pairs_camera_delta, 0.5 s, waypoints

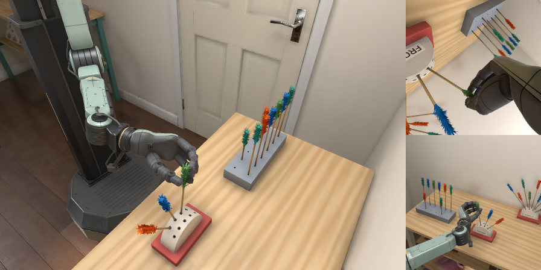R -48 104 669, 56 57 -60, 81 -22 54, 12, tips 20 41 149, 27 72 150, 5 72 150, -16 71 146. Base. Camera 1492, 1 -74 -68

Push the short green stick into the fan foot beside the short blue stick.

position x=+0 y=+16 z=+14 rotation rx=-1.5 ry=-1.0 rz=+1.0 grip=-12 thumb thumb_x=+0 thumb_y=+4 thumb_z=-1 index index_x=+0 index_y=-2 index_z=-1 middle middle_x=+0 middle_y=-1 middle_z=+0 ring ring_x=+0 ring_y=-1 ring_z=-1 | base forward=+0 left=+0 turn_left=+0.0
